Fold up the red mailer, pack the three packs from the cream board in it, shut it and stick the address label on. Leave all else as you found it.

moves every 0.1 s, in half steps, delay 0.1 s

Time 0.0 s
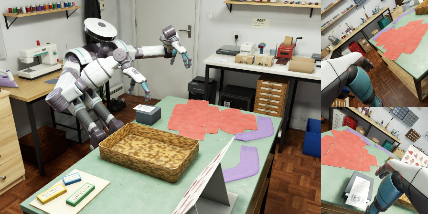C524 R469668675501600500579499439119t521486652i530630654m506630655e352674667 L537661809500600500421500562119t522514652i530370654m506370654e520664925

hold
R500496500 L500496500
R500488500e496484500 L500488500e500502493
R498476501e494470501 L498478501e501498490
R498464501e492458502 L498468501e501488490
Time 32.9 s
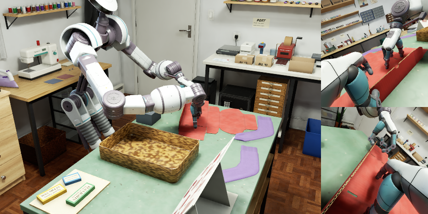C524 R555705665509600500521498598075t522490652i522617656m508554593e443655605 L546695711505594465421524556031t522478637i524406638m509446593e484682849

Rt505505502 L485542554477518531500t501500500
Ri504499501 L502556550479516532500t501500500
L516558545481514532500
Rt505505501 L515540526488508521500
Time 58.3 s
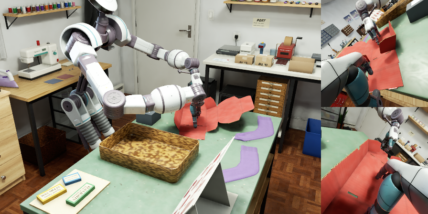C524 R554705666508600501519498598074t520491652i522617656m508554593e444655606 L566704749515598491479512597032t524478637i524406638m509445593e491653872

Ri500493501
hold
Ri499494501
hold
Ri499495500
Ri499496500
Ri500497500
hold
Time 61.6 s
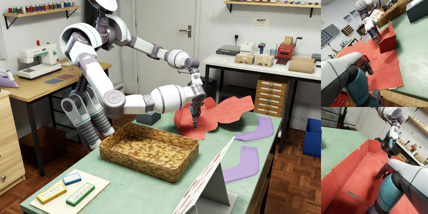C524 R554705666508600500519498598074t520491652i522618656m508554593e444655606 L566704749515598491479512597032t524478637i524406638m509445593e491653872

hold
Ri500495501
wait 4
L515520499482500498500
L523536500462500494500e461518522
L522548503457500492500
L521542499461498492500
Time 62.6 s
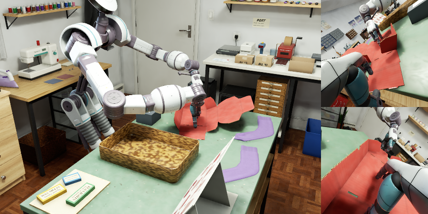C524 R554705666508600500519498598074t520491652i522618656m508554593e444654606 L568707749517596479480525595033t524478637i524406638m509445593e487655874

L511530482475498496500
L505514465
L500490468
L497476484503500501500
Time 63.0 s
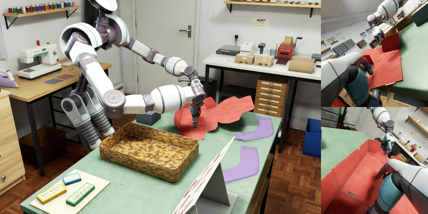C524 R554705666508600501519498598074t520491652i522617656m508554593e444654606 L570711745521590461481543588033t524478637i524406638m509445593e482662873

L493460492504500507500
L489452487505500513500
L488440477503498516500t502498499
L490436472503500516500e528472497
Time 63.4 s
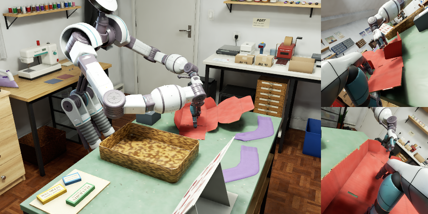C524 R554705666508600501519498598074t520491652i522617656m508554593e444654606 L567703743518591463479540589033t523479637i524406638m509445593e485658873

L493436462500502513500t501499499e532480487
L497438454
L496444446497502503500
L496446440494500500500
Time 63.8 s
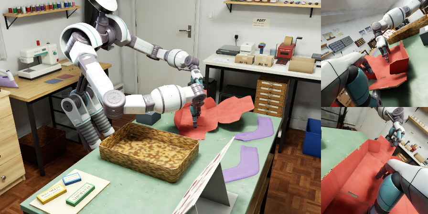C524 R554705666508600501519498598074t520491652i522617656m508554593e444654606 L564689736510593464476538590032t524478636i524406638m509445593e491654871

L498454433496496499500
Ri499495501 L499462429498492501500
L499470422498484501500
L502480419500476500500
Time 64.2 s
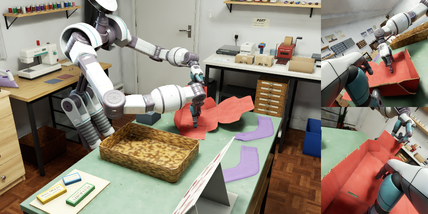C524 R554705666508600501519498598074t520491652i522617656m508554593e444654606 L563678723511592461475540588032t524478636i524406638m509445593e497656863

L501488417497468499500t499500500
Ri499496500 L505496428497464499500
L511508490505476502500
Ri500497500 L520516559513492506500
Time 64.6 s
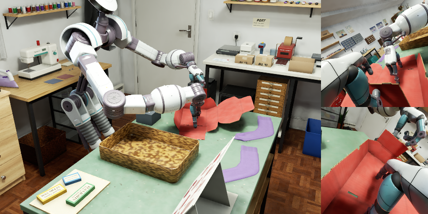C524 R554705666508600501519498598074t520491652i522617656m508554593e444654606 L562674707519591463458541581032t524478636i524406638m509445593e500665850

L523524598515504512500
Ri500495501 L522532602515512518500
L522526596516516528500
Ri500495501 L521514586515518533500
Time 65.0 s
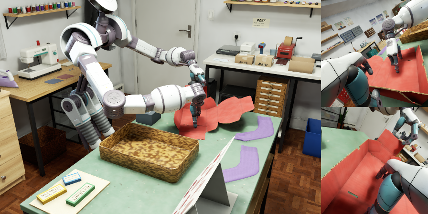C524 R554705666508600500519498598075t520491652i522618655m508554593e444655606 L564677723513595472455531584032t523478636i524406638m509445593e499657860

Ri500494501 L516504554510512524500
hold
hold
Ri500493501
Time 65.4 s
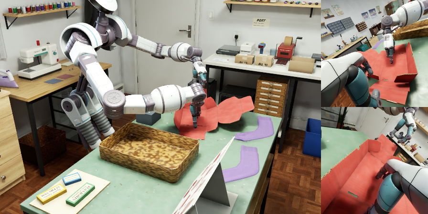C524 R554705666508600501519498598074t520491652i522618656m508554593e444654606 L565678736496598478458518589032t523478636i524406638m509445593e499650865

hold
Ri500492501
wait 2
Ri500491502
hold
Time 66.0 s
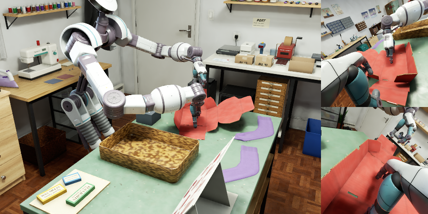C524 R554705666508600501519498598075t520491652i522617656m508554593e444655606 L565678736496598479458518589032t523478636i524406638m509445593e499650865

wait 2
Ri500492501
Ri500493501
Ri500494501
hold
Ri500495501
hold
Ri500496500
hold
Ri499497500
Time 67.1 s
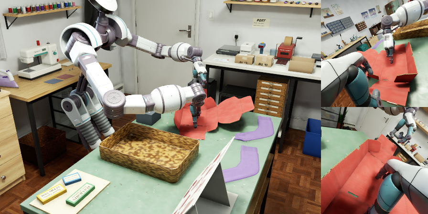C524 R554705666508600501519498598074t520491652i522617656m508554593e444654606 L565678736496598479458518589032t523478636i524406638m509445593e499650865

hold
hold
Ri500495501
hold
hold
Ri500494501
hold
hold
hold
Ri500493501
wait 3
Ri500493501
Ri500492501
hold
hold
Ri500491502
hold
hold
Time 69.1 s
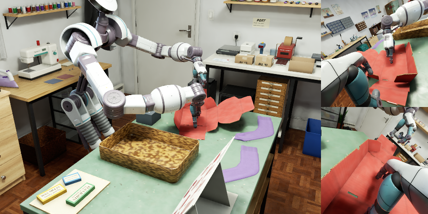C524 R554705666508600501519498598075t520491652i522617656m508554593e444655606 L565678736496598479458518589032t523478636i524406638m509445593e499650865

hold
Ri500493501
Lt500500501
R499524498493506504500i500494501 L514504504501498508500t499504507i499496506
R497486499493510504500i500495501 L524502513500496519500t498507512i498494511
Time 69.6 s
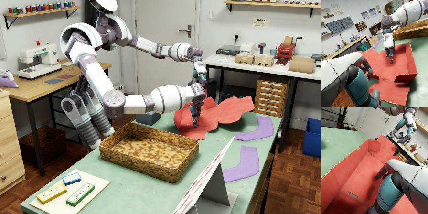C524 R554705666508600501519498598074t520491652i522617656m508554593e444655606 L565678736495598479458517589033t523478637i524405639m509445593e499650865

R491452505488522508500i501495501 L530498519499492528500t499508513i498491514
R479428513481538513500t499498501i501500500e497450472 L527494523500492530500t501508509
R463430521479550518500t497496500i500510498 L523494524501492527500t501509505i500491504
R456446526481558517500t497497500i500512497 L521498524501492527500t502510502i500490501
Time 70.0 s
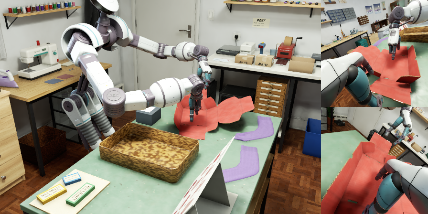C524 R551694667500600490538509592072t524492653i522614657m508554593e443649602 L571677740478595477451509586049t522489652i521394654m509445593e502649863

R458464525486562515500i500509498 L526502525502490529500t502511501i500488501
R458480525491564511500t499499500i500505499 L529502524502490529500t501513500i500489500
R458492525494564508500 L529502522501492527500t497512500i500490500
R454502526499564503500 L524504521499492528500t497510499i500492499
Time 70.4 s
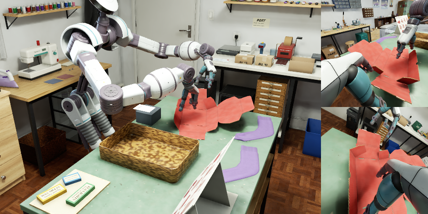C524 R541687672484598485572522565080t522490653i522625654m508554593e441644598 L575676745461589475444498583072t524504653i521379655m509445593e504648860

R457512528501564502500 L522514520496490531500
R462522526500562500500 L519530519491486537500
R480540522500550500500 L518550515485484541500
R499562515500538500500e496532514 L517564513480480545500e488540483
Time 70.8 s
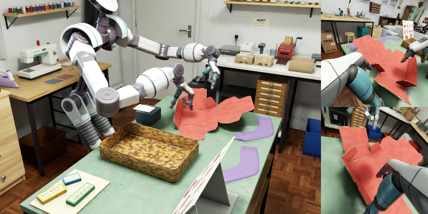C524 R533689677479597493594522527079t522490653i522624655m508554593e436647597 L579678748444576467439489578082t521512652i521373653m509445593e506650857

R510564509501524502500 L512574504475478545500e482548483
R512550504500512500500 L508576493474478541500
R509544501 L498578471472474529500
R502550499 L491580442468470517500
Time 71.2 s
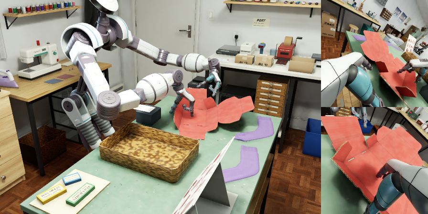C524 R535700679478597497597523512079t522490653i522624655m508554593e436653600 L581691747432549446432483571082t521512652i521373653m509445593e503659853

R499540498 L489570424473474507500
R497538497 L496558415482482504500
R499536496i501503499 L505538411490488501500e496538453
Rt499502500 L509526410e511522452
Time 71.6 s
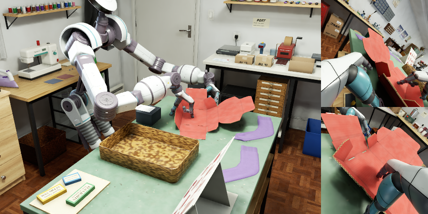C524 R535702679483599497598517513080t522489653i521624654m508554593e434655600 L579703731439535429422490562082t521512652i521373653m509445593e495674845

Rt500502501i502504499 L506512432
Ri502506499 L503504465
hold
Ri502506498
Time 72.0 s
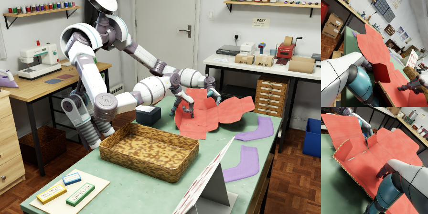C524 R535702679485599498598516513079t522490653i521624654m508554593e433656600 L580705720440534428421491561082t521512652i521373653m509445593e497677837

Rt499502500
Rt499501500i502505499
hold
Rt500499500i503505499
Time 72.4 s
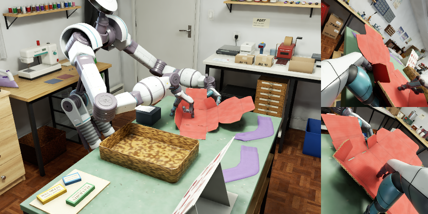C524 R535702679485599498598515513078t521491653i521625654m508554593e433656600 L580705720440534427421491561082t521512652i521373653m509445593e497677837

Ri503506499
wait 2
Ri503506498
hold
Ri503507498
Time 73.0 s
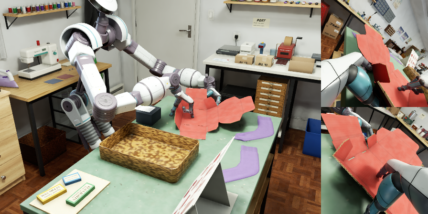C524 R535703679485599498598515513079t521490653i521625654m508554593e432656600 L580705720440534427421491561082t521512652i521373653m509445593e497677837

hold
Ri503508498
Ri503508497
hold
Ri503508497
hold
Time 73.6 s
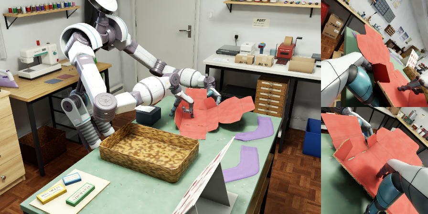C524 R535703679485599498598516512079t521490653i521624654m508554593e433656600 L580705720440534427421491561082t521512652i521373653m509445593e497677837

hold
Rt501501500i503510497
hold
Ri503510497
Rt500499500i503510497
Li501499500
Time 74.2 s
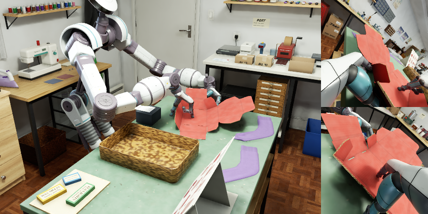C524 R535703679485599498598516512079t522491653i521625654m508554593e433656600 L580705720440534427421491561082t521512652i521373653m509445593e497677837

hold
Li501500500
R505532496498496518500 L506504498501500502500
R509532484495470516500 L505494496505498509500
R513532470495440516500 L504482492510494516500
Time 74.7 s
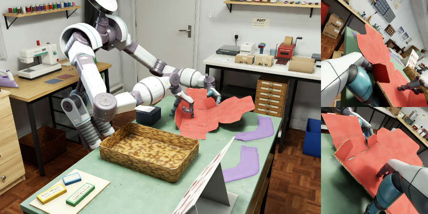C524 R535702679485599497598516515080t522490653i521627654m508554593e432656599 L580704720440534427421490560082t521512653i522372653m509445593e497677838

R514530466495432516500t499501500 L497476491510488516500
R513530470497440516500t499507502i501494502m500500498 L487478487506484513500
R513530476497448516500t499513503i501486504m500499496e532480506 L479480488504482507500
R512528481495454516500t499515503i502482505 L473480490501482502500t501501500i501501500
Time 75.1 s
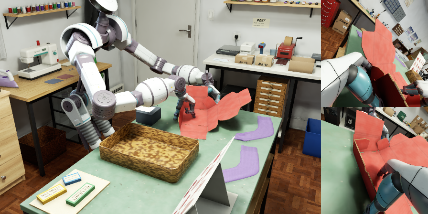C524 R538703672488599489582516555079t522493654i519631652m508554592e432651597 L578699718444532424417478552083t521512652i521372653m509445593e497673843

R506528485493470517500m500500496 L465482491501488497500
R499530492t498505501i504485505m500500496 L459484493502494495500t502501500i502503501
Rt496500500i504490504m500500496 L463480491507498502500t502500500i501505502
R497530497493494515500m500500496 L469482490512500511500i502507502
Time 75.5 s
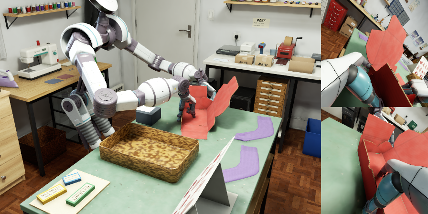C524 R540703670490599487573516567071t525500656i517629652m508554587e434649596 L571695717451535420413479544084t521512652i521371652m509445593e493671852

Rt496504500i504488504m500500496 L478482486515500518500t502500500i501509503e526458514
Rt497503500i504491503m500500496 L486484484516496522500i502510503e529458509
Rt497500500i504494503m500500496 L490488482514488523500i502511503e523464507
Rt497497499i504497501m500501498 L493492479512480521500i502512503
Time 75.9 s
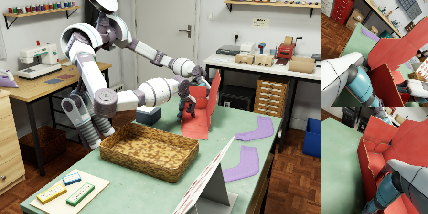C524 R540703671490599487572516567070t525499655i518625653m508554581e434649596 L567691716450536421415464538082t521513652i522374654m509445593e497663857

Rt497497499i504499501m500501500 L494496477510476518500i501511503
Rt497497499i504498501m500501503 L494500477508474512500i501511502
Rt498500499i504494502m500500504 L495506479506472504500t502499500
R497530499493498515500i504495502m500500504 L493510479503472497500i501509502
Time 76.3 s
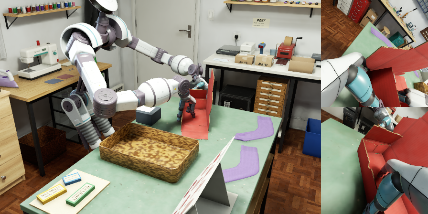C524 R540703670490599487572516568076t523495654i518628653m508555582e434648596 L566690712462537415414453519081t520514652i523380655m509445593e499658858

Rm500499504 L493514479501476489500i500508502
Rt499499500i504496502m500500504 L491518480499482485500t504497501
Rm500500503 L492524484499488484500t503497501i499507501
Rt499501500i504495503m500500503 L494528487499492485500t502496501
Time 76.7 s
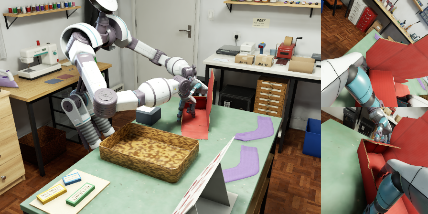C524 R540703670489599488572516568075t522495654i518628653m508554587e434649596 L565692710478539411408461506079t523513652i523382656m509445593e496662859

L497530491500494487500t500496501i498505501e481528494
Rm500500502 L497532492501496491500t499495500i498503500
L499534496500498494500t498494501
L499536496501500496500t496494501i498502500
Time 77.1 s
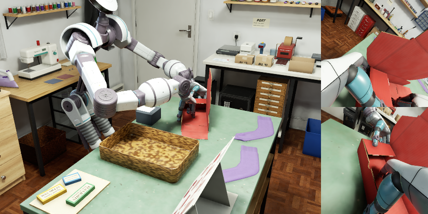C524 R540703670489599488572516568074t522497654i518627653m508554590e434649596 L565695709483540410405469504077t527512651i523384656m509445593e493666859

Rm500500501 L501528496t494495501i498501500
Rt499500500 L502522495t491495501
Lt489494501
Lt488494501i499502500
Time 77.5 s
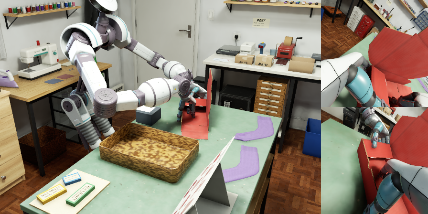C524 R540703670489599488572516568074t522496654i518627653m508554591e434649596 L565697709483540410405470505078t529512652i522382656m509445593e492667859

L501520497501498497500t486493501
Lt485493500
L506504498500500500500
Lt484493500
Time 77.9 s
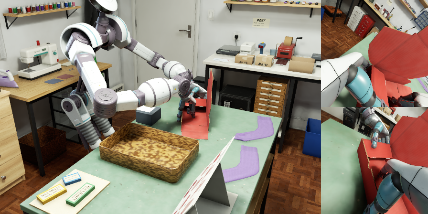C524 R540703670489599488572516568074t522496654i518627653m508554591e434649596 L564697708483539410405469505077t527511652i522381655m509445593e492667859

Lt485494500
hold
L504504499500500500500i501504501m499501502
Li501505501
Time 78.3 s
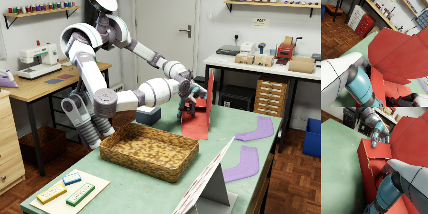C524 R540703670489599488572516568074t522496654i518627653m508554591e434649596 L565696708483539410406468504077t522510652i521381655m509445592e492667859

hold
Li501505501
Li501505501
L504504499500500500500t490495500
Li500506502m500500502
